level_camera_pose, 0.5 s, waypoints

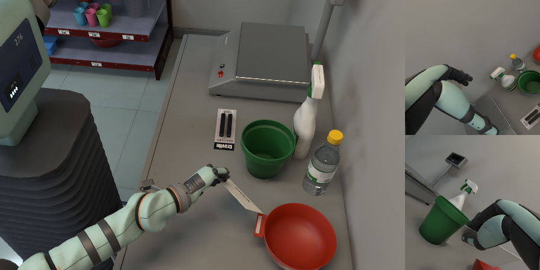R 40 702 469, 55 72 43, 63 -69 35, 0, tips 13 33 104, 18 43 105, 4 46 104. L 27 253 746, 0 100 0, -99 0 14, 81, tips 13 10 103, 18 -89 104, 3 -90 105. Camera 820, 0 76 65, 100 0 0
R510676367555572543563431535000t500500500i500500500m500500500 L507563436500600500401500514081t500500500i500500500m500500500

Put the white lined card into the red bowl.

R543675353559576529574435520000t501507498i500494497m500498499
